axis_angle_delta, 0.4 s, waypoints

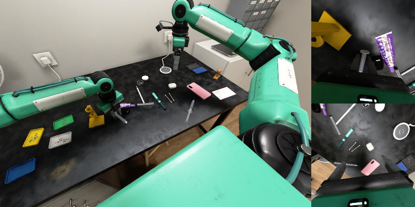R 548 -415 209, 0 1 -100, 80 -61 0, 110. L 531 -53 16, -5 -3 -100, 36 -93 1, 22. Base. Camera 123 -43 505, 57 -34 -75, -51 -86 0

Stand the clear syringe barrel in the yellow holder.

right position: 0.0 0.0 0.0
left position: 0.0 0.0 -0.1; rotation: -0.86 -0.44 0.26 0.1; gripper: 1.5
base: 0.0 0.0 0.0
